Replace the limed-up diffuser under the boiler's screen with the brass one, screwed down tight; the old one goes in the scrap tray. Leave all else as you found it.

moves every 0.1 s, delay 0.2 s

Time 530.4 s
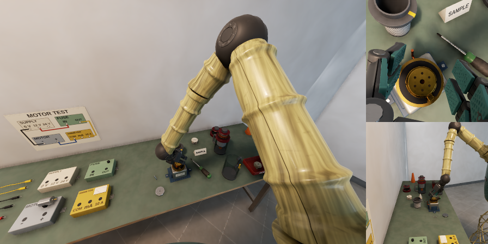C534 R494651377526581552589501454068e534499336

R472504457505478498503e483505499
R472503455506477498500e498517513
R472504456506477499503e502524519
R474512460506477500500e500535524
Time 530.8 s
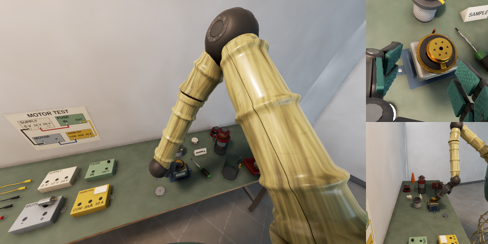C534 R483652359511576564599500484076e529501337

R476522463506477501503e501550532
R478532467505477501500e490554529
R482536472505479501500e474548518
R489524482504487501500e479529509
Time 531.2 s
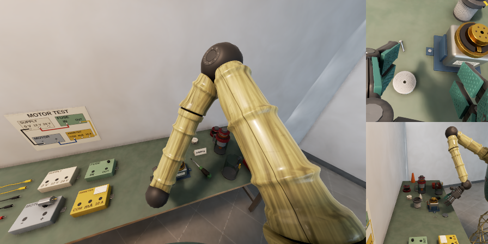C534 R472660342487571570598500519082e526519347

R495509493e492511503
hold
hold
R501500500
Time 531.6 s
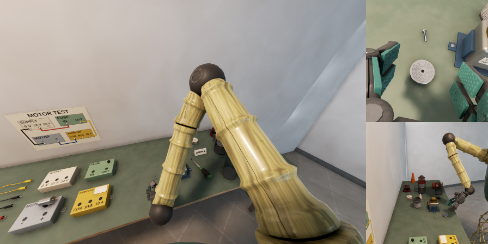C534 R469667337478568570595500530082e520527350

hold
R499507505500500500493e509511508
R497519515e526533521
R496527521499500500489e527541522
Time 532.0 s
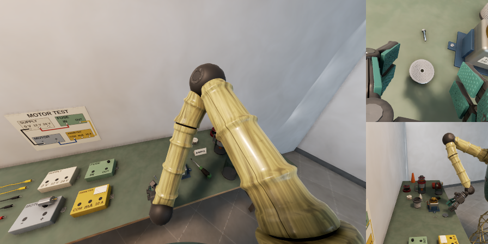C533 R469668338478568570595500530082e522529351

R497528520e514532514
R496523513
R497518506
R499512503
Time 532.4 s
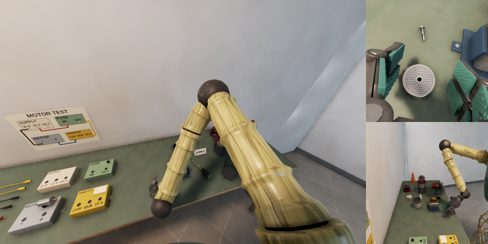C534 R467679346478569569595500530071e529543357

R500506501
hold
hold
R500499500500500500460
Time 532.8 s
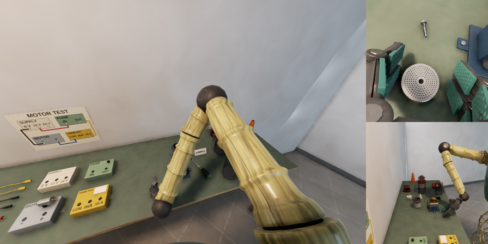C534 R466683347478569569595500530071e528546358

R500500501500500500460
R500500500500500500460
R500500499500500500460
R499501500500500500490
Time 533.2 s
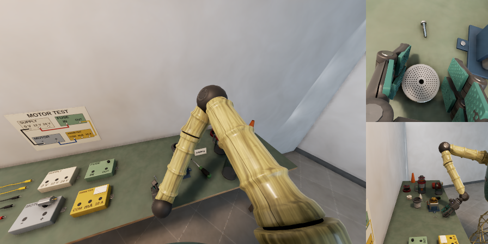C534 R466682347478569569595500530051e528546358

R500500501500500500490
R500500500500500500490
hold
hold
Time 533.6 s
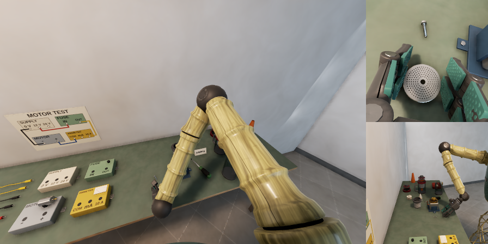C534 R467682347478569569595500530051e528546358

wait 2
R500484501e505484497
R502467502500501500500e510467493
R506456506500505500500e515457489
R510452510500508500500e521455487
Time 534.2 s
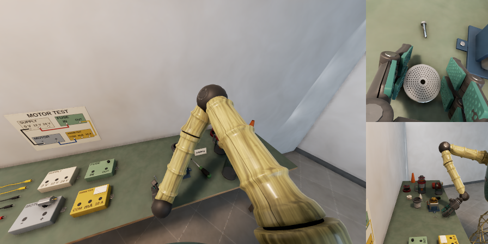C534 R467678347478569569595500530051e531539357

R511449513500510500500e525454485
R513450516500511500500e525455483
R517459520500511500500e527463485
R522470525500510500500e529473488
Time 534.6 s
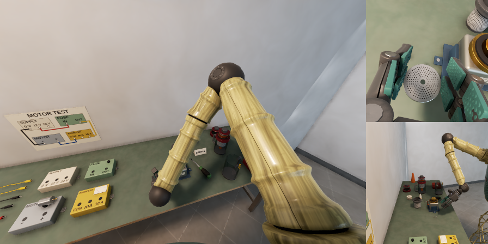C534 R470659351486569571598500520051e538524352

R528483533500510500500
R533494538501511500500
R535502540501511500500
R533508538500510500500
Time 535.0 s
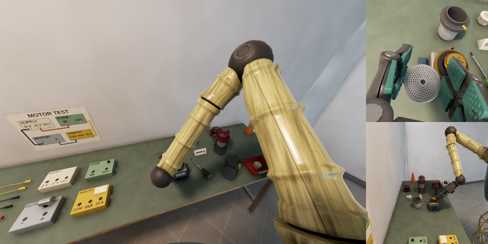C534 R480646362497569572600500504051e552512347

R522516525500507500500e511511506
R511520512
R503514503
R500504500
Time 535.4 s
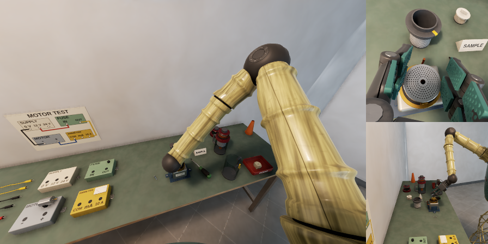C534 R494650378507569572599501489051e561516350

hold
hold
R499503500
R499506500
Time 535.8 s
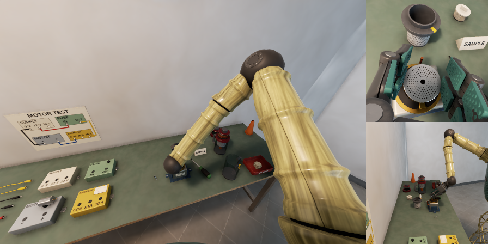C534 R494653378507568572599500489051e561517350

hold
R500501499
hold
hold
